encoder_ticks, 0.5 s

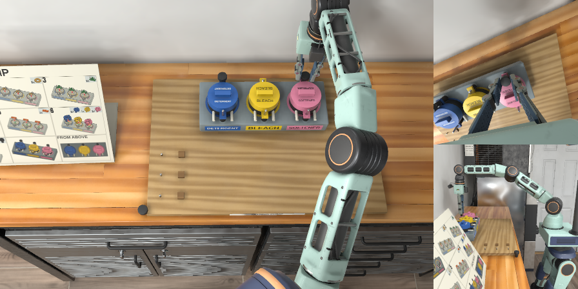R joints 23 52 42 47 -31 89 13, 663 -78 131, 0 0 -100, -12 -99 0, 25. Torso joints 440. Base. Camera -56 187 1239, 42 -1 -91, -1 -100 1
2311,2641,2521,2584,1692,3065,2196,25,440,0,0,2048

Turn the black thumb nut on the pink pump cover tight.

2274,2622,2417,2582,1771,3046,2875,16,440,0,0,2048
